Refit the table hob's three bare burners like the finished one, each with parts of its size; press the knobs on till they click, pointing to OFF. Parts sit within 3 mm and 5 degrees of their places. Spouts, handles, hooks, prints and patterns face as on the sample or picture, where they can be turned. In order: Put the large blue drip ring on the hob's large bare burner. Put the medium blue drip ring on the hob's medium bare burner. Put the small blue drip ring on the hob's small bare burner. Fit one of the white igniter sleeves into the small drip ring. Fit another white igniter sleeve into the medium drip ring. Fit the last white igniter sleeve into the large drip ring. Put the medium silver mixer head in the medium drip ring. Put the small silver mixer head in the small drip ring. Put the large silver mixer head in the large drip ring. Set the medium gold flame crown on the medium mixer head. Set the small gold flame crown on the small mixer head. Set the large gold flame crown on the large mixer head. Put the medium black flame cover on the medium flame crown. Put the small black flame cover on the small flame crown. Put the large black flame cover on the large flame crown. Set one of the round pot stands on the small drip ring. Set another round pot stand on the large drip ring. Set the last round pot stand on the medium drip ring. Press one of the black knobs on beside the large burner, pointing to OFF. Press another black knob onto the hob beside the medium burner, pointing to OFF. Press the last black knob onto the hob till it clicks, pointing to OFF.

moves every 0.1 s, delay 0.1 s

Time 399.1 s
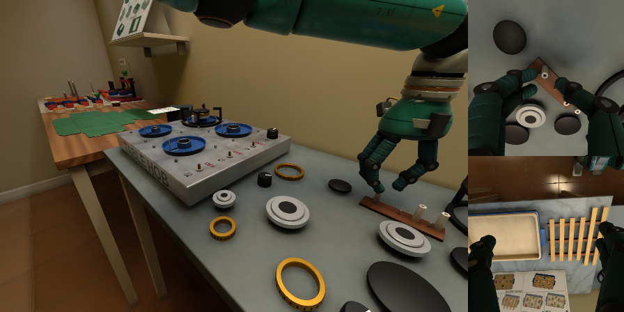C526 R599490173500600500430500571126t500425646i512574647m488574647e580465108 L568545320500600500600500492022t500520646i512482647m488481647e494475318 E545526

L500506500
L500503500
hold
hold
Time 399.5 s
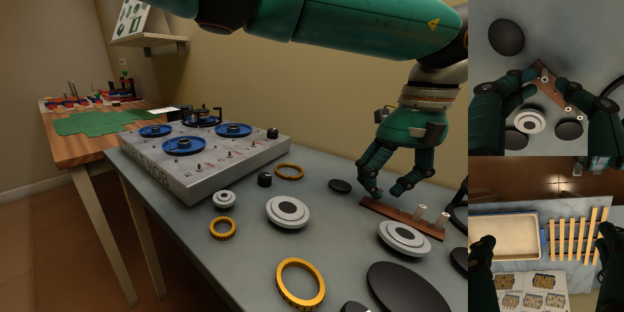C526 R599490173500600500430500571126t500425646i512574647m488574647e580465108 L568547320500600500600500492022t500520646i512482647m488481647e494477317 E545526

Lt500496500i500504500m500504500
Lt500495500i500505500m500505500
L500500501t500495500i500505500m500505500
Lt500495500i500505500m500505500
Lt500495500i500505500m500505500
Lt500495500i500505500m500505500
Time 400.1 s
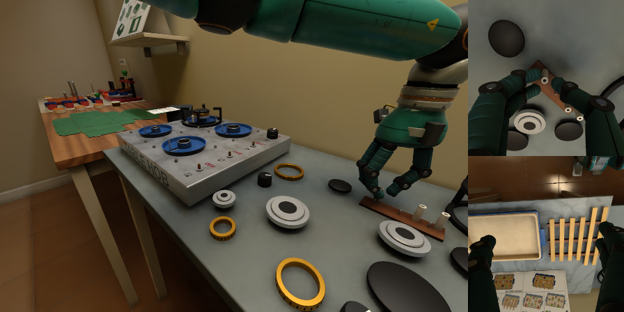C526 R599490173500600500430500571126t500425646i512574647m488574647e580465108 L568547320500600500600500492011t500515646i512487647m488487647e494477317 E545526

Lt500495500i500505500m500505500
Lt500495500i500506500m500506500
Lt500499499i500502499m500501499
Lt500496498i500504498m500502499
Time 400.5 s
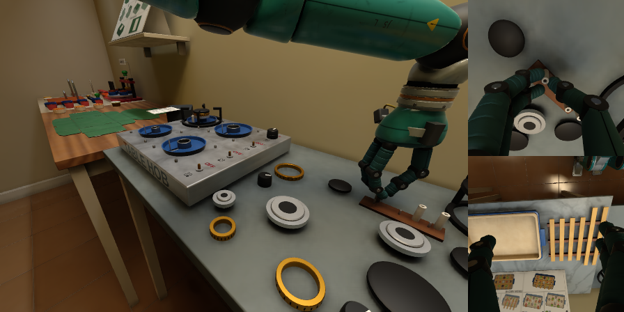C526 R599490173500600500430500571126t500425646i512574647m488574647e580465108 L568547320500600500600500492001t500510646i512490648m488492647e494477317 E545526

hold
Lt500495498i500505498m500502499
Li500506498
hold
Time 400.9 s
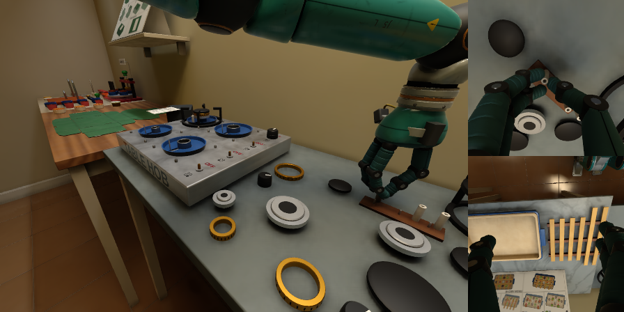C526 R599490173500600500430500571126t500425646i512574647m488574647e580465108 L568547320500600500600500492000t500509645i512490647m488494646e494477317 E545526

hold
hold
hold
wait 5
L498487501
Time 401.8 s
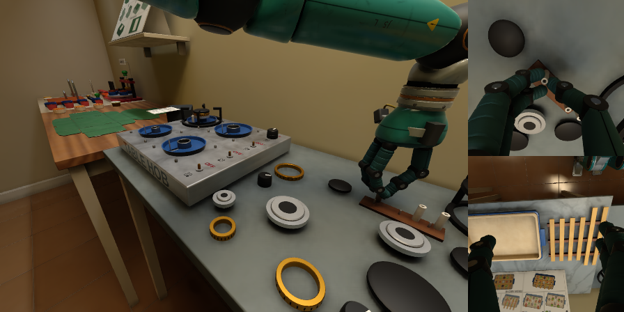C526 R599490173500600500430500571126t500425646i512574647m488574647e580465108 L568547320500600500600500492000t500509645i512491647m488495645e494477317 E545526

L494475503500499500500
L483472508500498500500
L472478512500497501500
L462483517500497501500
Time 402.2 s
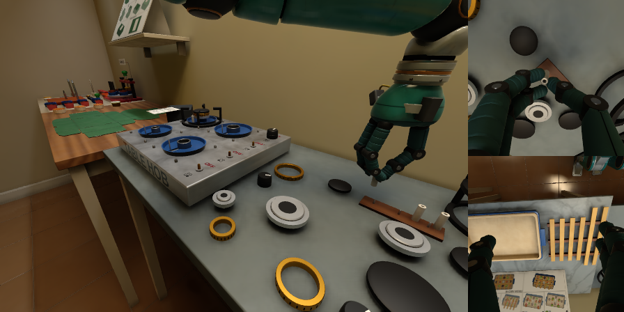C526 R599490173500600501430500571126t500425646i512574647m488574647e580465108 L563538323500600500600500494000t500509645i512491647m488495645e490472321 E545526

L456487520500497501500
L453489522500497502500
L453489522500497502500
L453490521499496501500
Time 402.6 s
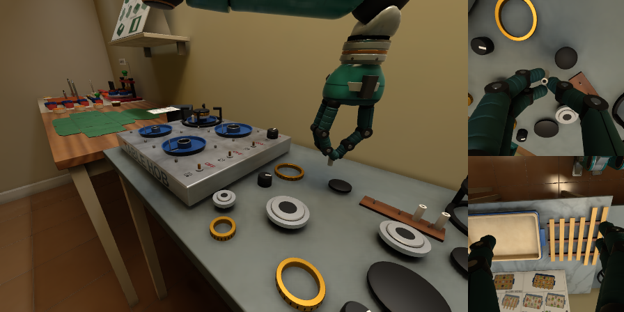C526 R599490173500600501430500571126t500425646i512574647m488574647e580465108 L544532331499600501600501498000t500509645i512491647m488495645e473468331 E545526

L453491521499496501500
L453491522500497501500e456487508
L453491522500497501500
L453491522500497501500
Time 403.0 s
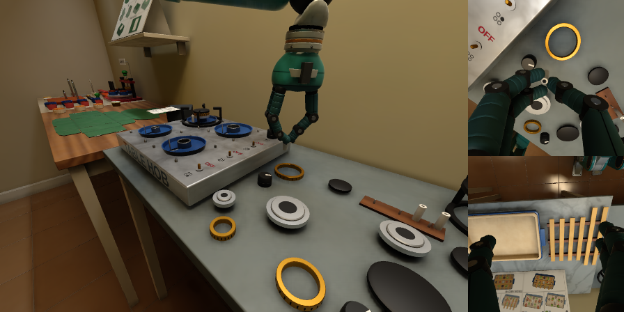C526 R599490173500600500430500571126t500425646i512574647m488574647e580465108 L523528341498600501600502504000t500509645i512491647m488495645e453463336 E545526

L453492522500497502500
L452493522500497502500
L452494521500497501500
L453494521500497501500
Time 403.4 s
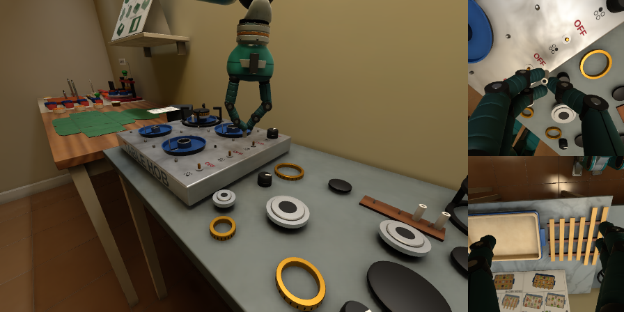C526 R599490173500600501430500571126t500425646i512574647m488574647e580465108 L502525350496600501600504508000t500509645i512491647m488495645e434459336 E545526

L453494522500496501500
L453494522500496501500
L452495522500497501500
L452496522501497501500
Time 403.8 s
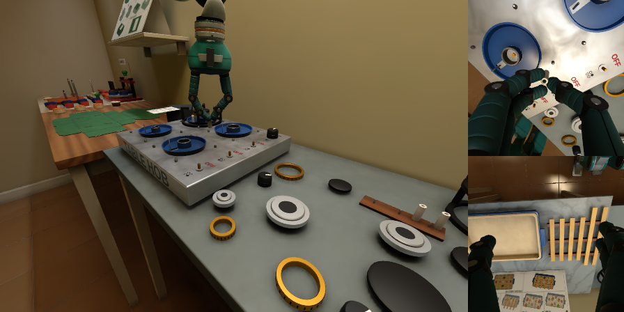C526 R599490173500600501430500571126t500425646i512574647m488574647e580465108 L482522360495600501599505514000t500509645i512491647m488495645e418455332 E545526

L452496522501497501500
L452497522500497501500t500497499i500507497
L452497522500497501500
L452498522501496502500
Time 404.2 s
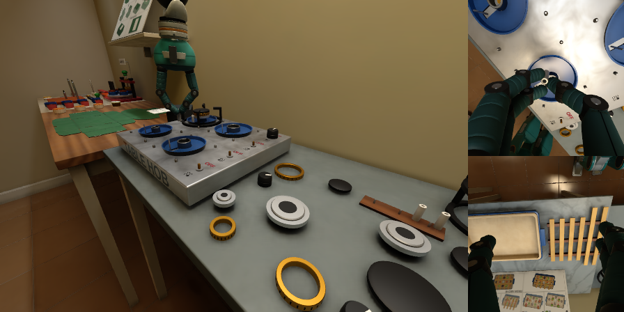C526 R599490173500600501430500571126t500425646i512574647m488574647e580465108 L461521369494600501598506518000t500509645i512491647m488495645e406451326 E545526

L453499522501496502500
L454501521500497501500
L457503520500497501500
L468510515501497501500
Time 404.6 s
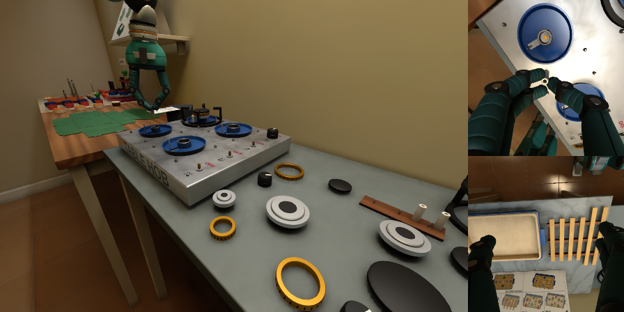C526 R599490173500600501430500571126t500425646i512574647m488574647e580465108 L440521378492600501597508523000t500509646i512491647m488495645e399448321 E545526

L481515509501497501500
L492511504
L498504501
hold
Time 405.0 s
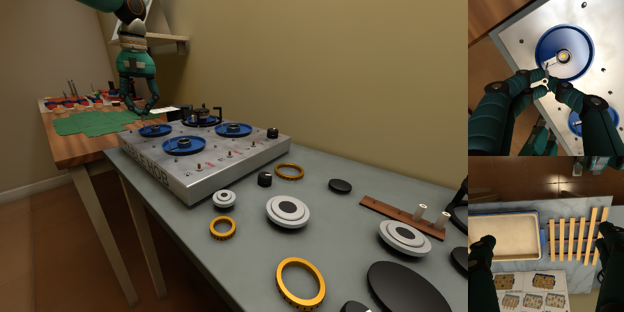C526 R599490173500600500430500571126t500425646i512574647m488574647e580465108 L433525382491600502596508526000t500509646i512491647m488495645e398449321 E545526

hold
L499503500500500497500
L498506501500500495500
L498506501
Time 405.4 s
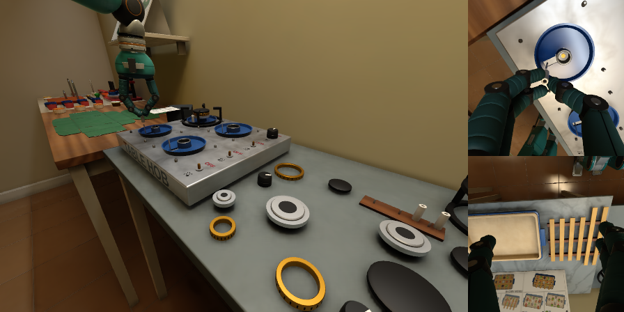C526 R599490173500600500430500571126t500425646i512574647m488574647e580465108 L433526382493600502596506526000t500509646i512491647m488495645e398449320 E545526

L499505501
L500504500
L500504500
L500505500
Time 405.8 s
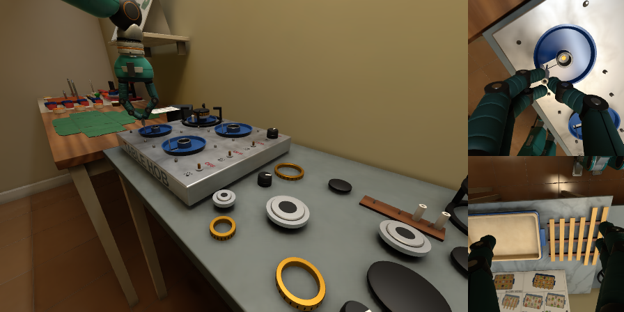C526 R599490173500600500430500571126t500425646i512574647m488574647e580465108 L432528382495600502596504526000t500509646i512491647m488495645e397449320 E545526

L500507500
L500510500
L500512500
L500512500
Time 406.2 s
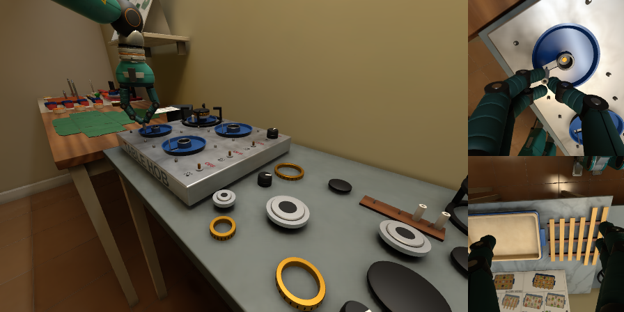C526 R599490173500600500430500571126t500425646i512574647m488574647e580465108 L432532382495600502596504526000t500510646i512491647m488495645e398450321 E545526

L500511500
L500509500
L500506500
hold
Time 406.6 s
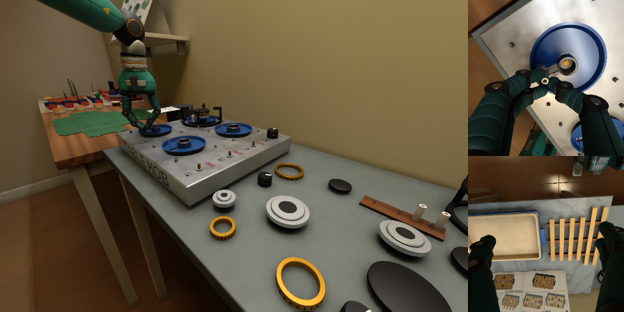C526 R599490173500600500430500571126t500425646i512574647m488574647e580465108 L432536382495600502596504526000t500509646i512491647m488495645e399452322 E545526

hold
Lt500497499i500504498
L500500499t500499500i500502500
Lt500501500i500499500m500499500
L500500500t500502500i500498500m500497500
L500500500t500504499i500497499m500496500
L500499500t500505500i500496500m500495500
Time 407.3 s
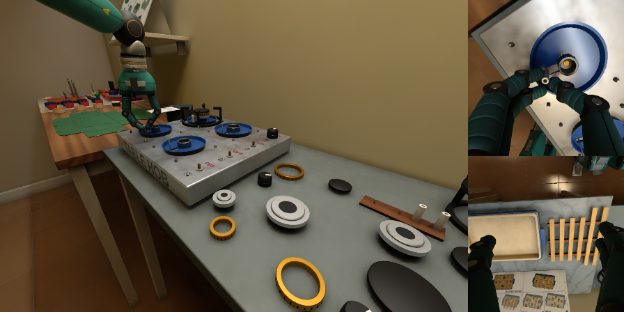C526 R599490173500600500430500571126t500425646i512574647m488574647e580465108 L432536382495600502596504526003t500511646i512489647m488494645e399452322 E545526

Lt500508500i500492500m500490501
Lm500490501
L500497500
L501493500
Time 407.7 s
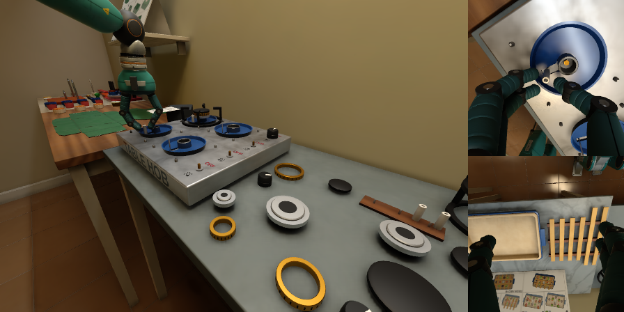C526 R599490173500600500430500571126t500425646i512574647m488574647e580465108 L432536382495600502596504526019t500519646i512482647m488484646e398452322 E545526

L503483499
L508475496500498500500
L520477490501496500500
L532485484500494500500
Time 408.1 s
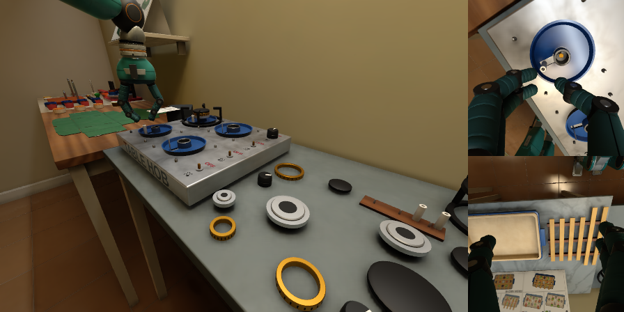C526 R599490173500600500430500571126t500425646i512574647m488574647e580465108 L435528381495600502596504528021t500520646i512481647m488482646e398449320 E545526

L542493478500493499500e508497504
L547497475500493499500
L549498474500493499500
L549499475500493500500
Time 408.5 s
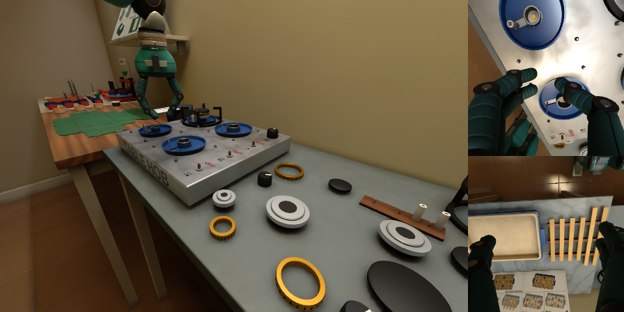C526 R599490173500600500430500571126t500425646i512574647m488574647e580465108 L453524371496600502593503538021t500520646i512481647m488482646e400448322 E545526

L550499475500493500500
L550500475500493499500
L549501474500493499500
L549501474500493499500
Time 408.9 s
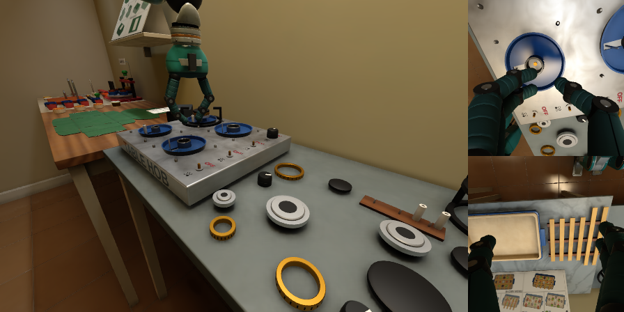C526 R599490173500600500430500571126t500425646i512574647m488574647e580465108 L475524360496600502588502547021t500520646i512481647m488482646e409452328 E545526

L549501474500493499500
L550501475500493499500e538507512
L550502475500493500500
L549502474500493500500
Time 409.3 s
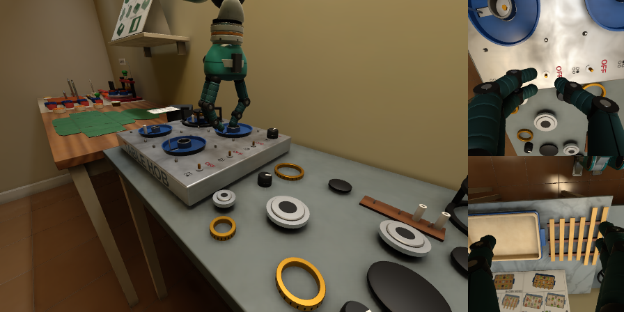C526 R599490173500600500430500571126t500425646i512574647m488574647e580465108 L497525349497600502583501556021t500520646i512481647m488482646e423456333 E545526

L549504474500493499500
L549503475500493499500
L549504475500494499500
L549504474500494499500
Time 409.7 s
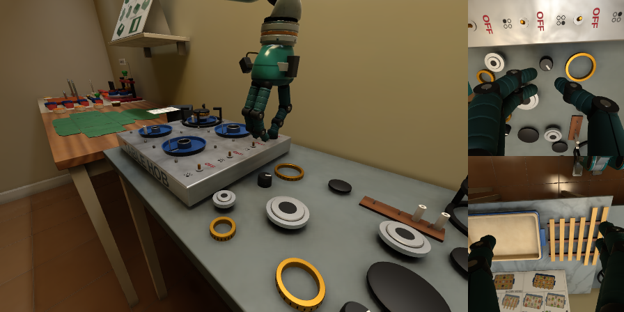C526 R599490173500600500430500571126t500425646i512574647m488574647e580465108 L518526338497600501576501564021t500520646i512481647m488482646e443460336 E545526

L550504474500493499500e548505494
L549505475500493499500
L549506475500493499500
L549506475500493499500
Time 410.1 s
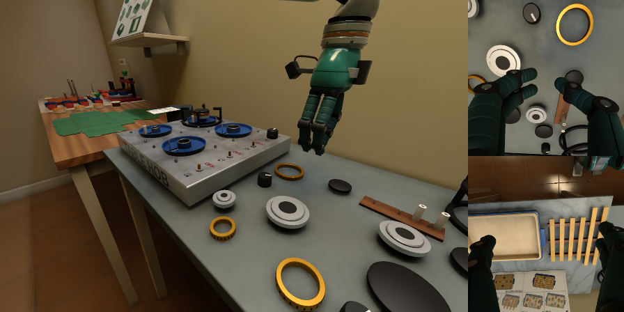C526 R599490173500600500430500571126t500425646i512574647m488574647e580465108 L540528327498600500570501572021t500520646i512481647m488482646e464463334 E545526

L549506474500493499500
L549506474501494499500
L548507475501494499500
L548508475500493499500
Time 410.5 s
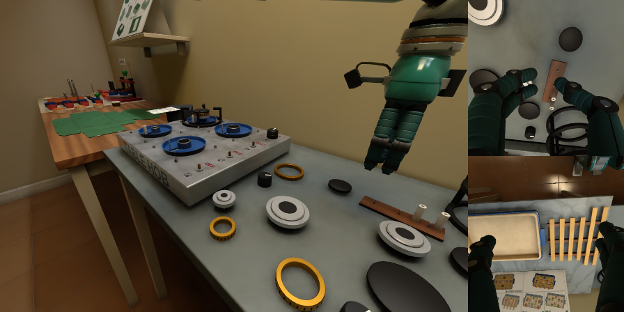C526 R599490173500600500430500571126t500425646i512574647m488574647e580465108 L561531315499600500562501578021t500520646i512481647m488482646e485466325 E545526

L545510477500493499500
L541513479501493499500
L529519485501493499500
L516522492500494499500
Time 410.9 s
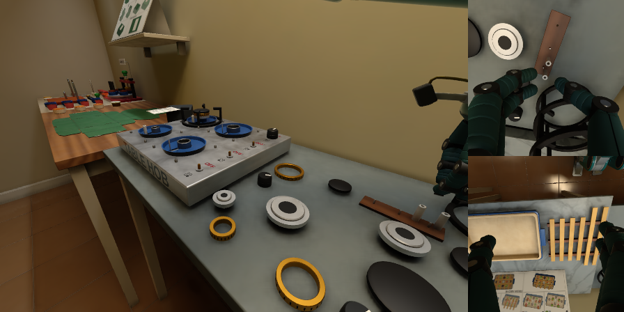C526 R599490173500600500430500571126t500425646i512574647m488574647e580465108 L580536306499600500553500585021t500520646i512481647m488482646e504470309 E545526

L505515498
L501505500
hold
hold
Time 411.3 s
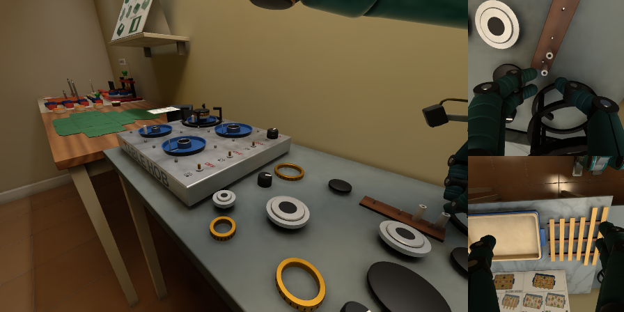C526 R599490173500600500430500571126t500425646i512574647m488574647e580465108 L582541304500600500550500587021t500520646i512481647m488482646e508474303 E545526

L501504500
L501509500
L500512499
L500512499
L500510500
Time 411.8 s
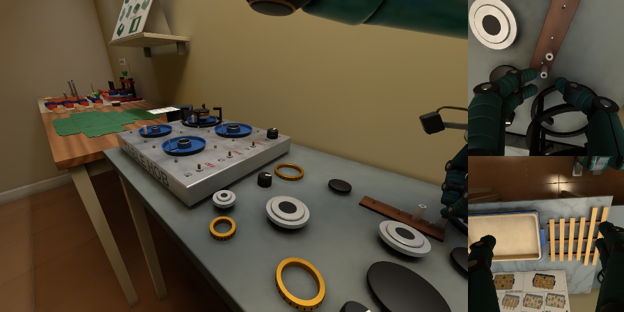C526 R599490173500600500430500571126t500425646i512574647m488574647e580465108 L582544304500600500550500587021t500520646i512481647m488482646e508475303 E545526

L500508500
hold
hold
hold
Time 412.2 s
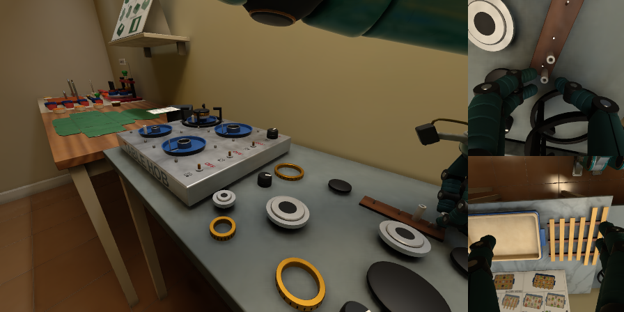C526 R599490173500600500430500571126t500425646i512574647m488574647e580465108 L582548304500600500550500587021t500520646i512481647m488482646e509477302 E545526

Lt500495500i500506500m500504501
hold
Lt500495500i500506500m500505500
Lt500495500i500506500m500506500
Lt500495500i500506500m500506500
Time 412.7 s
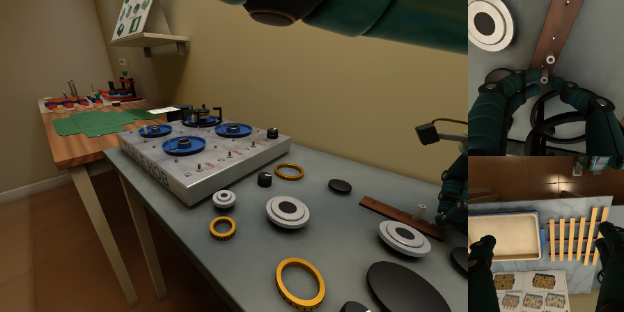C526 R599490173500600500430500571126t500425646i512574647m488574647e580465108 L582548304500600500550500587012t500515646i512486647m488485647e509477302 E545526

Lt500495500i500506500m500506500
Lt500495500i500506500m500506500
Lt500499499i500503499m500502499
Lt500496497i500505497m500502498
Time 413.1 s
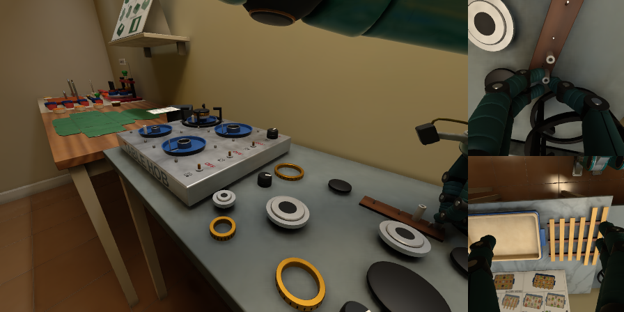C526 R599490173500600500430500571126t500425646i512574647m488574647e580465108 L582548304500600500550500587002t500511646i512491648m488492647e509477302 E545526

Lm500502498
Lt500495498i500505498m500502499
Li500506498
Lt500496499
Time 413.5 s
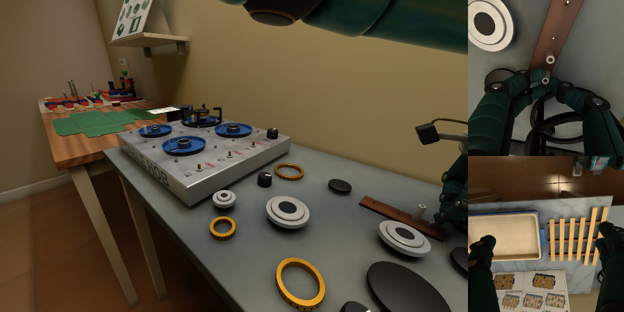C526 R599490173500600500430500571126t500425646i512574647m488574647e580465108 L582548304500600500550500587000t500510645i512491647m488495645e509477302 E545526

hold
hold
hold
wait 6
L498485501
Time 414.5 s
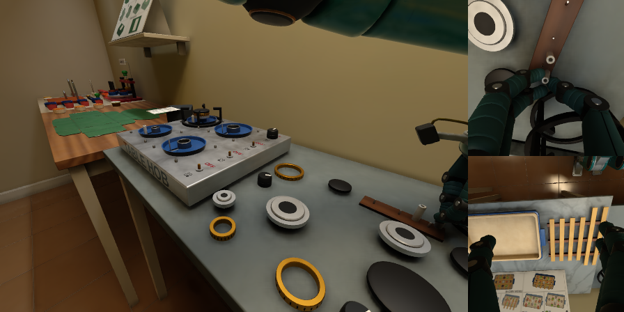C526 R599490173500600500430500571126t500425646i512574647m488574647e580465108 L582548304500600500550500587000t500509645i512491647m488495645e509477302 E545526

L494471503500502500500
L484466507500504500500
L472472511500506501500
L461478515500507501500
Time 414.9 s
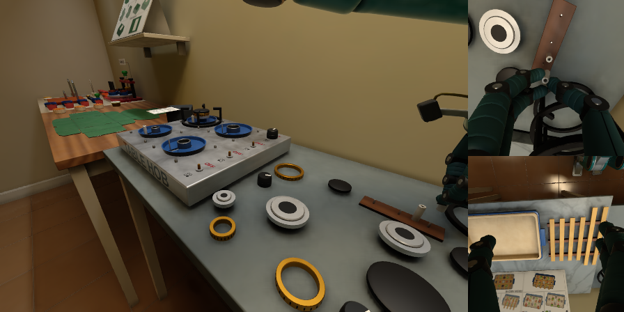C526 R599490173500600501430500571126t500425646i512574647m488574647e580465108 L579538306500600500553500585000t500509645i512491647m488495645e505472308 E545526

L453484518500508502500
L449488520500508502500
L450489519499508502500
L450490519499508502500
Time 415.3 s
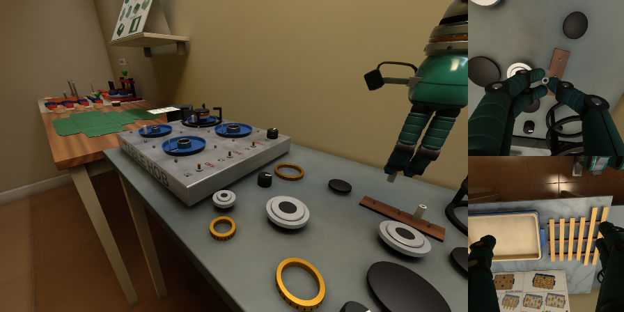C526 R599490173500600501430500571126t500425646i512574647m488574647e580465108 L560530313499600502562500579000t500509645i512491647m488495645e487466324 E545526

L450491519500508502500
L449491520500507502500
L449492520499507502500
L450492520499508502500
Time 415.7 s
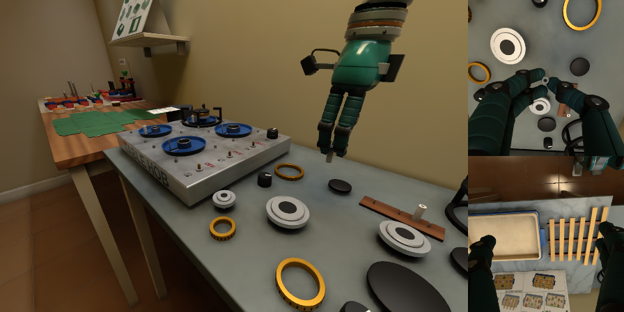C526 R599490173500600501430499571126t500425646i512574647m488574647e580465108 L538526322497600502570501571000t500509645i512491647m488495645e466462333 E545526

L449493520500508502500
L449494519500508502500
L449495519499507502500
L450495520499507502500e452487496
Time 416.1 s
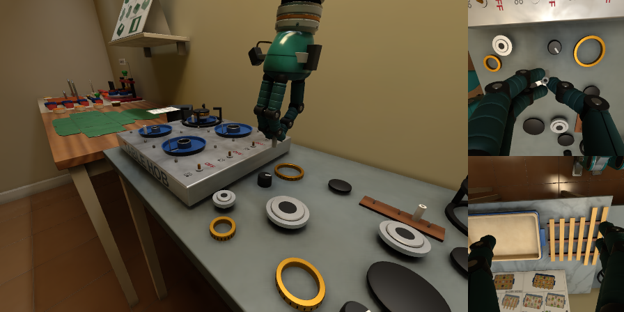C526 R599490173500600501430500571126t500425646i512574647m488574647e580465108 L516523330495600502578502562000t500509645i512491647m488495645e445459336 E545526

L449496521500508502500
L450496520500508501500
L449497519499507501500
L449498520499507502500t500497499i500507497
